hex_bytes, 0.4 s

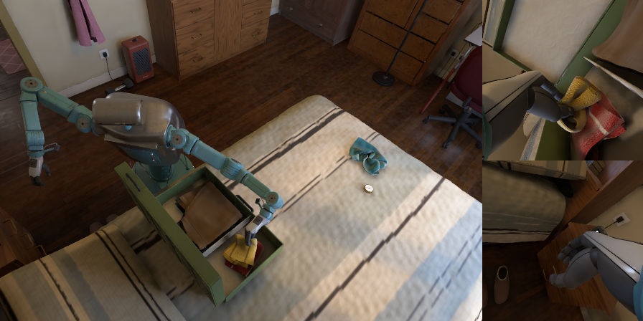R -877 1319 852, 1 100 7, -17 7 -98, 36, tips 15 21 124, 21 72 125, 4 72 125. L 133 1308 549, -13 88 -46, 67 42 62, 3, tips 19 -34 125, 16 -54 126, 4 -50 124. Base. Camera 1409, 6 79 61, 100 -7 0

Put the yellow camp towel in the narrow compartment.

8008008008008008009FD8008008008008008008008008007EC8EF8807A57D680BFFF800800800800800800800800800800800800
